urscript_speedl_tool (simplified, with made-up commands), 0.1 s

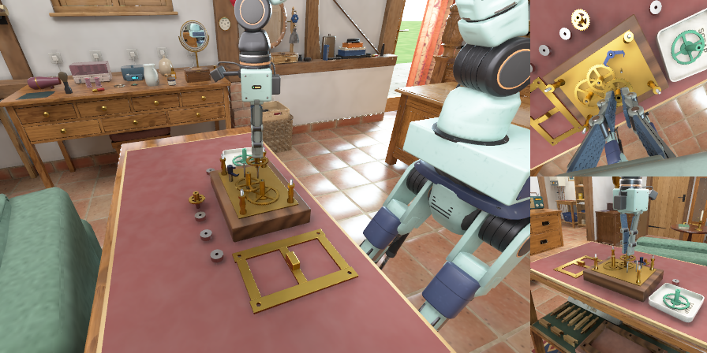R -22 280 598, 0 100 0, -7 0 100, 12. Base. Camera 428, -1 52 86, 100 1 0

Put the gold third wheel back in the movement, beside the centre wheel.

speedl(in_tool([0.000, 0.001, 0.023, 0.00, 0.00, 0.00]), a=5)
rq_move(240)
set_base([0.000, 0.000, 0.00])
